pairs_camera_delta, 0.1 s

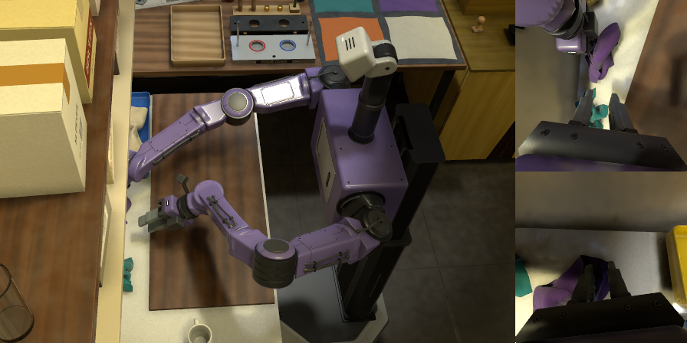R -486 110 1777, -69 60 40, -36 -77 53, 26. L -303 145 1698, -85 36 38, 52 46 72, 31. Base. Camera 1540, 6 -59 -81

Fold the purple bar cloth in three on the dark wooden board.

R: position x=-1 y=-1 z=+3 grip=-4 | L: position x=-1 y=+0 z=+0 rotation rx=+0.0 ry=+0.2 rz=-0.1 | base forward=+0 left=+0 turn_left=+0.0
